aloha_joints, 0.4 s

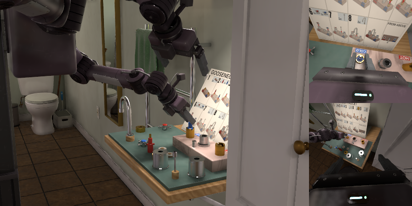R joints 74 129 -65 142 -45 27 -85, 356 -330 379, 54 41 -73, 50 -86 -11, 110. L joints 35 20 -68 93 3 -74 -110, 566 7 121, 68 5 -74, 8 -100 0, 25. Torso joints 881. Base. Camera -127 -1214 522, 40 89 -23, 91 -41 -1
[0.612, 0.347, -1.184, 1.618, 0.049, -1.293, -1.918, 0.23, 1.299, 2.245, -1.129, 2.476, -0.791, 0.463, -1.488, 1.00, 0.881, 0.000, 0.000, 0.000]

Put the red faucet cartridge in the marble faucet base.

[0.506, 0.398, -0.928, 1.776, -0.104, -1.349, -2.012, 0.23, 1.252, 2.004, -1.287, 2.517, -0.721, 0.246, -1.614, 0.83, 0.881, 0.000, 0.000, 0.000]
